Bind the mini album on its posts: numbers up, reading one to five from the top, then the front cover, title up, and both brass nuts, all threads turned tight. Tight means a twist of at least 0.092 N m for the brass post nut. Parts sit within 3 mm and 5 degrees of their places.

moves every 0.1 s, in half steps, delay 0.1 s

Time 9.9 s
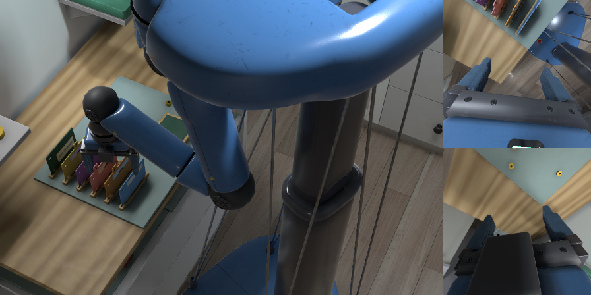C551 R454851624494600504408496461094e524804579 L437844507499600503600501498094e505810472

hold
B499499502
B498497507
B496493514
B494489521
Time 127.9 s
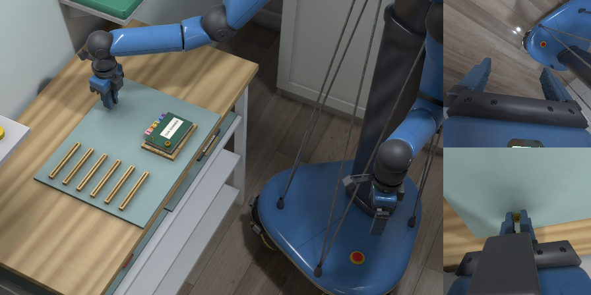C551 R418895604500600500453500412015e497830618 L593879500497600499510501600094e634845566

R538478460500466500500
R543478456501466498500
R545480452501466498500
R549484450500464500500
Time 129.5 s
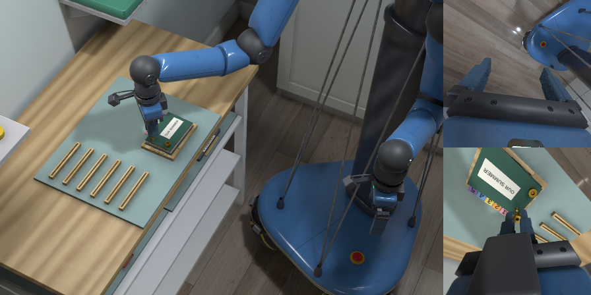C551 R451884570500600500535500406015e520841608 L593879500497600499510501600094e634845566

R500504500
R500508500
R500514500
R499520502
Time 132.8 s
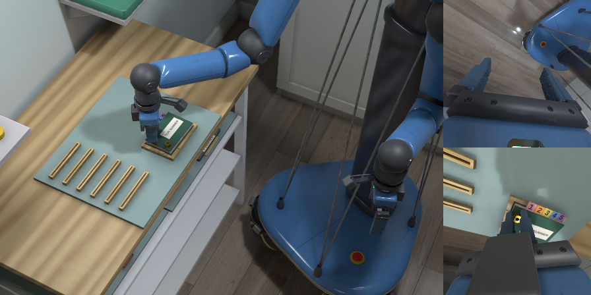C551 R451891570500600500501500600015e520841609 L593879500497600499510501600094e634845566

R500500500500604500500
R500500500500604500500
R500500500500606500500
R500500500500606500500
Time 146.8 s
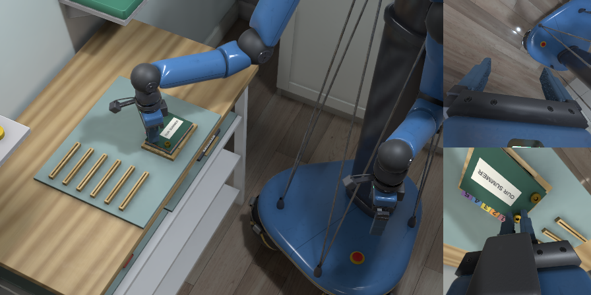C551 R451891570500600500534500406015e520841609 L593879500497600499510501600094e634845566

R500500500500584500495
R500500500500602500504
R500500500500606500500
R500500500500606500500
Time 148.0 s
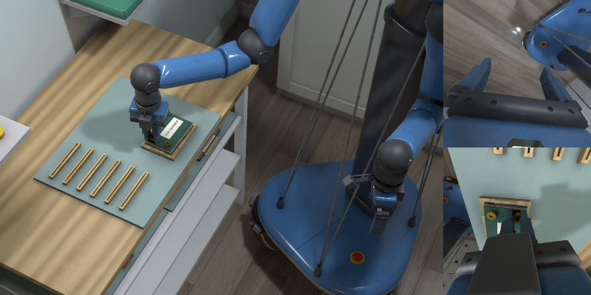C551 R451891570500600500404500529015e520841609 L593879500497600499510501600094e634845566

R500500500500606500500
R500500500500606500500
R500500500500604500500
R500500500500604500500
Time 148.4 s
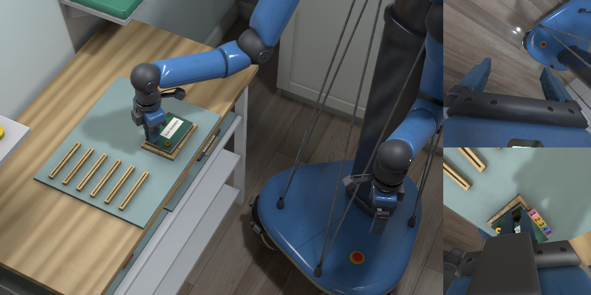C551 R451891570500600500453500589015e520841609 L593879500497600499510501600094e634845566

R500500500500606500500
R500500500500606500500
R500500500500604500500
R500500500500604500500
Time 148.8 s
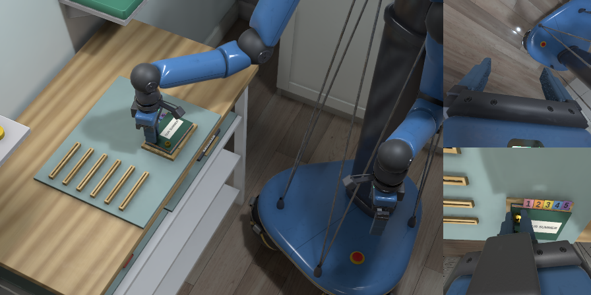C551 R451891570500600500531500595015e520841609 L593879500497600499510501600094e634845566

R500500500500606500500
R500500500500606500500
R500500500500604500500
R500500500500604500500
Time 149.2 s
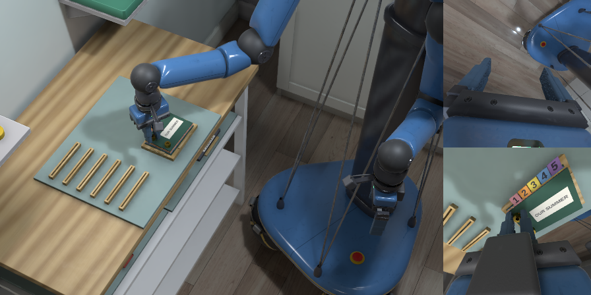C551 R451891570500600500589500545015e520841609 L593879500497600499510501600094e634845566

R500500500500606500500
R500500500500606500500
R500500500500604500500
R500500500500604500500
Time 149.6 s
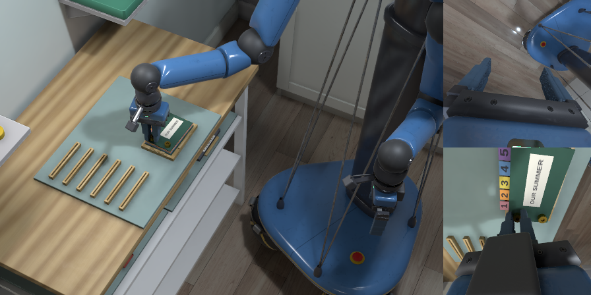C551 R451891570500600500595500467015e520841609 L593879500497600499510501600094e634845566

R500500500500598500510
R500500500500562500508
hold
hold
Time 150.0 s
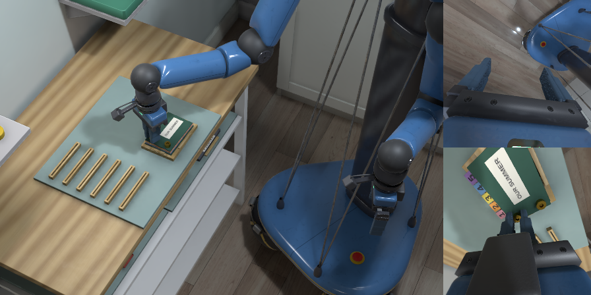C551 R451891570500600500562500422015e520841609 L593879500497600499510501600094e634845566

R500500500500500500500
hold
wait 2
R500500500500456500500
R500500500500412500500
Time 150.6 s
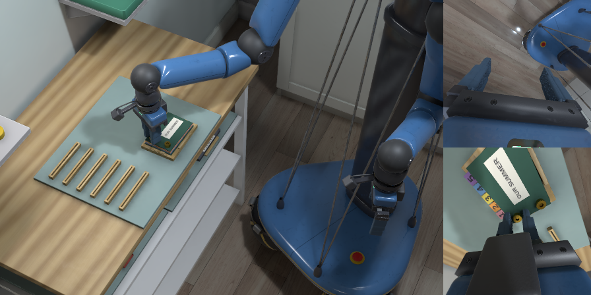C551 R451891570500600500565500424023e520841609 L593879500497600499510501600094e634845566

R500500500500396500500
R500498500500394500500
R500498500500394500500
R500500500500396500500
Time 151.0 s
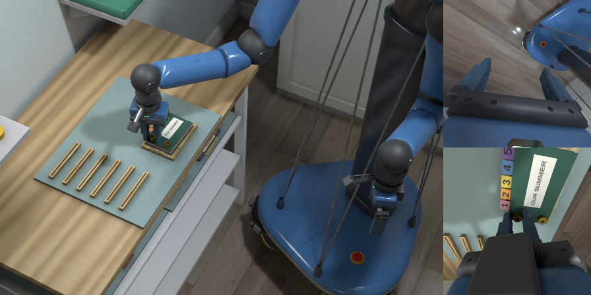C551 R451891570500600500600500492023e520841609 L593879500497600499510501600094e634845566

R500500500500396500500
R502500501500394500500
R502500501500394500500
R500500500500396500500
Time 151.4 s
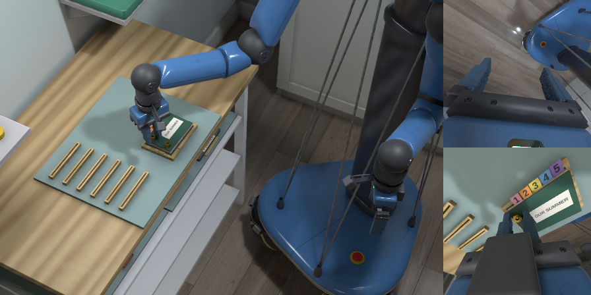C551 R451891570500600500576500566023e521842609 L593879500497600499510501600094e634845566

R500498500500396500500
R500498500500394500500
R500500500500394500500
R500500500500396500500
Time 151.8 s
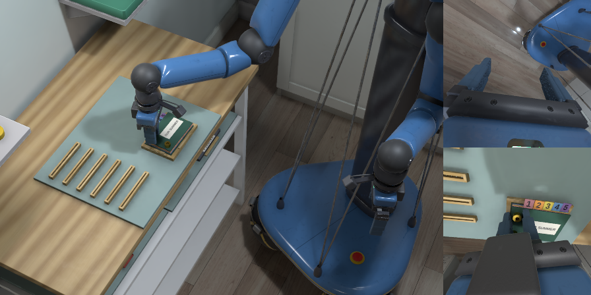C551 R451891570500600500506500600023e521842609 L593879500497600499510501600094e634845566

R500498500500396500500
R500498500502394501500
R500500500502394501500
R500500500500394500500
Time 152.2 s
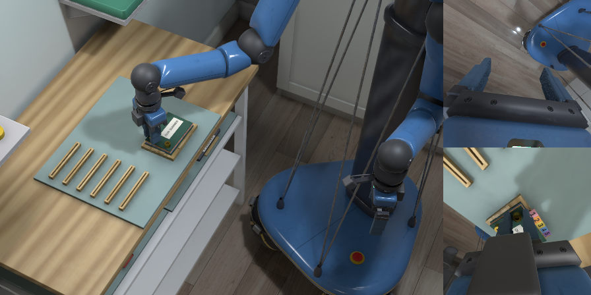C551 R451891570500600500441500581023e521842609 L593879500497600499510501600094e634845566

R500500500500396500500
R500500500500396500500
R500500500500394500500
R500498500500394500500
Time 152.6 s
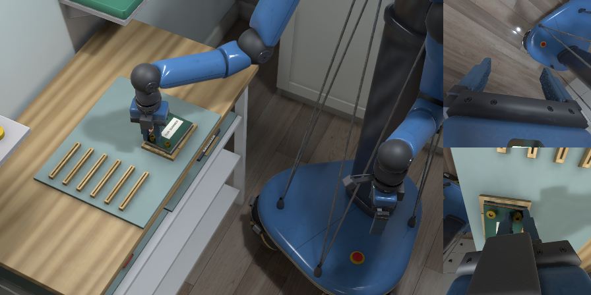C551 R451891570500600500400500504023e520842609 L593879500497600499510501600094e634845566

R500498500500396500500
R500498500500396500500
R502500501500394500500
R502500501500394500500
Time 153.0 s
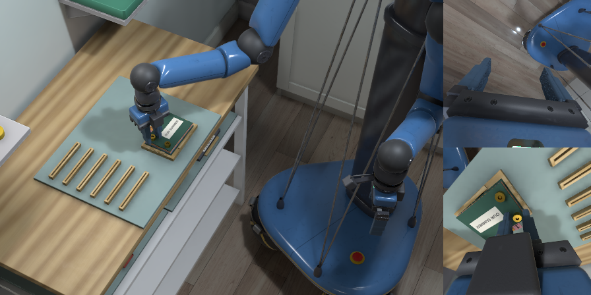C551 R451891570500600500427500432023e520841609 L593879500497600499510501600094e634845566

R500500500500396500500
R500498500499394502500
R500498500499394502500
R500500500500402500500
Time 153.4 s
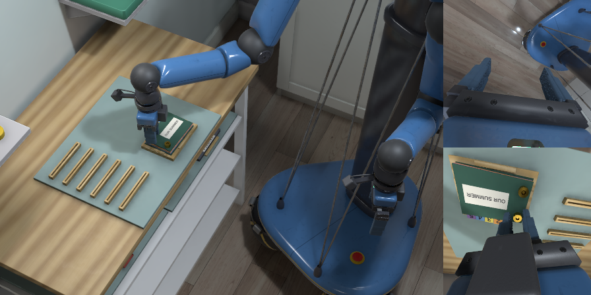C551 R451891570500600500498500400023e520841609 L593879500497600499510501600094e634845566

R500500500500440500500
R500500500500480500500
hold
R500500500500500500494
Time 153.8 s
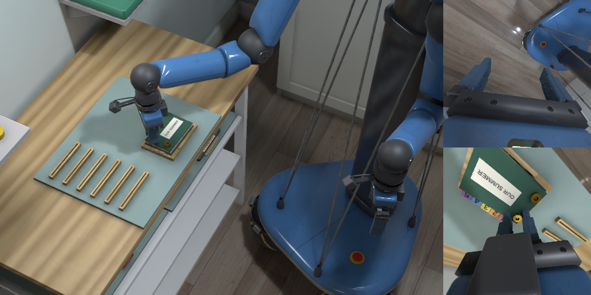C551 R451891570500600500534500406023e520841609 L593879500497600499510501600094e634845566

hold
hold
hold
R500498500500500500494
hold
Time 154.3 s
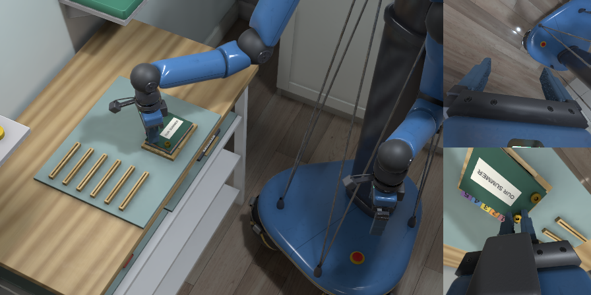C551 R451891570500600500535500406016e520841609 L593879500497600499510501600094e634845566

R500498500500508500500
R500500500500544500500
R500500500500584500495
R500500500500602500504
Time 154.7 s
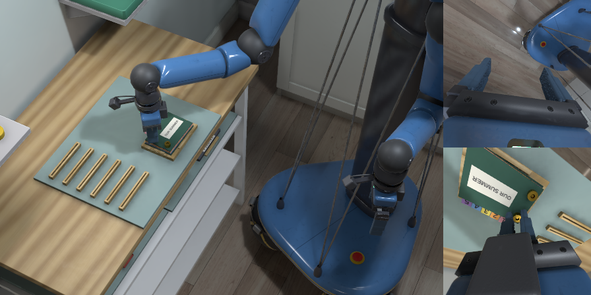C551 R451891570500600500512500401015e520841609 L593879500497600499510501600094e634845566

R500500500500604500500
R500500500500604500500
R500500500500604500500
R500500500500606500500
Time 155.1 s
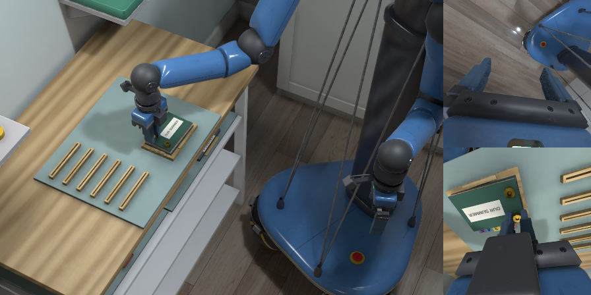C551 R451891570500600500438500421015e520841609 L593879500497600499510501600094e634845566

R500500500500606500500
R500500500500606500500
R500500500500604500500
R500500500500604500500
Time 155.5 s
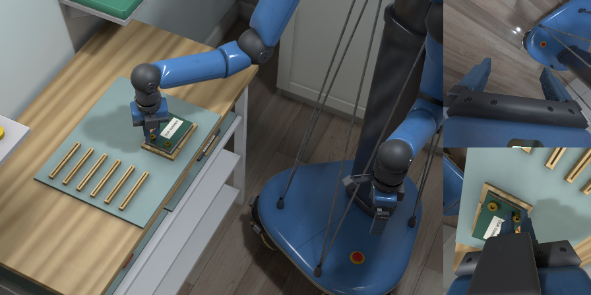C551 R451891570500600500401500490015e520841609 L593879500497600499510501600094e634845566

R500500500500604500500
R502500501500606500500
R502500501500606500500
R500500500500606500500
